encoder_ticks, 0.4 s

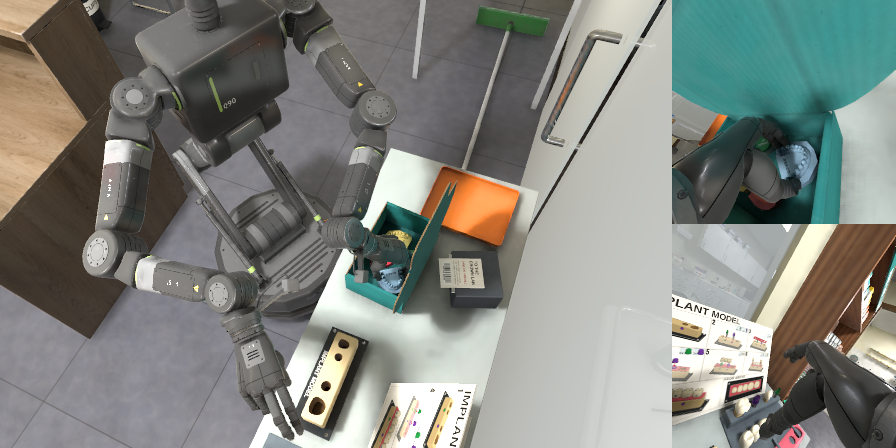R joints 63 46 -49 85 12 -57 65, 698 -367 252, 57 -9 -81, 74 -36 56, 96, tips 15 -12 123, 23 106 124, 6 106 125, -10 40 66, -21 39 60. L joints 71 -2 -86 57 33 -97 120, 582 18 34, 10 -2 -99, -52 -85 -3, 50, tips 15 -13 125, 24 -77 125, 6 -79 126, -10 -43 56, -22 -42 51. Torso joints 302. Base. Camera 900 -376 1135, -41 30 -86, 67 74 -5
2761,2568,1489,3010,2186,1401,2784,96,15,-12,123,23,106,124,6,106,125,-10,40,66,-21,39,60,2858,2026,1073,2700,2425,940,3413,50,15,-13,125,24,-77,125,6,-79,126,-10,-43,56,-22,-42,51,302,0,0,2048

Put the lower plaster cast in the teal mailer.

2766,2551,1508,3005,2305,1401,2762,73,15,2,124,24,87,125,6,90,125,-10,40,66,-21,39,60,2859,2026,1073,2701,2425,938,3412,53,15,-10,125,24,-78,125,6,-80,126,-10,-44,56,-22,-42,51,302,0,0,2048
